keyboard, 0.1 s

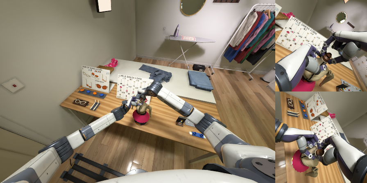R 32 563 462, -1 100 0, -50 -1 87, 20, tips 14 28 124, 23 62 126, 6 64 125, -10 42 57, -22 42 51. L 26 592 461, 91 34 21, 23 0 -97, 19, tips 15 -24 124, 15 -70 125, 6 -45 63, -10 -43 56, -22 -42 51. Base. Head -8 46. Camera 894, 0 72 70, 100 0 0

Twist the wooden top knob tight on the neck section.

R> e11 x14 L> x16
